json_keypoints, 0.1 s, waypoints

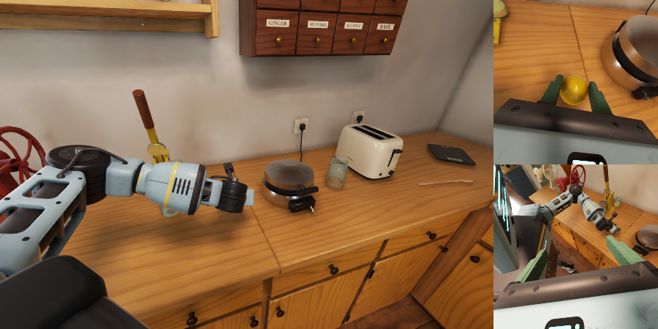R 312 -87 1482, -11 82 -56, 99 14 1, 110. L 579 317 1006, 69 33 -65, 42 -91 -1, 48. Camera 111 41 1454, 77 39 -51, 46 -89 0
{"right": {"points": [325.5, -185.5, 1549.6, 247.9, -96.5, 1481.2, 376.6, -77.9, 1482.9]}, "left": {"points": [495.9, 277.5, 1083.1, 593.2, 285.6, 1005.3, 564.2, 347.6, 1005.7]}}

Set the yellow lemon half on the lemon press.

{"right": {"points": [325.7, -185.4, 1549.6, 248.2, -96.4, 1481.1, 376.9, -77.9, 1482.8]}, "left": {"points": [456.7, 346.3, 1154.5, 542.1, 390.4, 1076.8, 501.1, 432.2, 1077.7]}}
